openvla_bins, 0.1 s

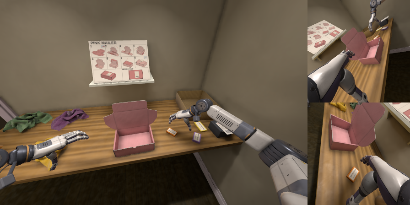R 175 158 692, 0 84 55, -88 -26 40, 96, tips 15 -22 118, 21 116 118, 4 117 119, -12 117 116, -28 114 95. L -384 238 489, 22 64 74, -61 68 -41, 96, tips 15 36 106, 21 -129 107, 4 -130 108, -12 -131 104, -31 -125 84. Base. Camera 1460, 0 -83 -55

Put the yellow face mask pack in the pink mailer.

134 127 131 128 144 139 255 128 131 130 128 125 129 128 124 129 128 124 129 128 125 130 128 128 128 128 128 128 255 128 128 128 128 128 128 128 128 128 128 128 128 128 128 128 128 128 128
